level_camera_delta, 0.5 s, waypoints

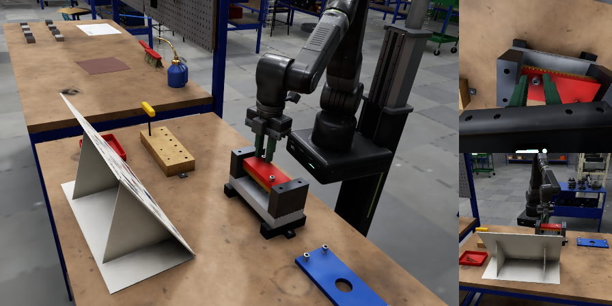R 121 486 817, 0 100 0, 72 0 -70, 24. Base. Camera 624, 3 51 86, 100 -6 0

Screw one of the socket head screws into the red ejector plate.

R500500500500512500484 B500500500
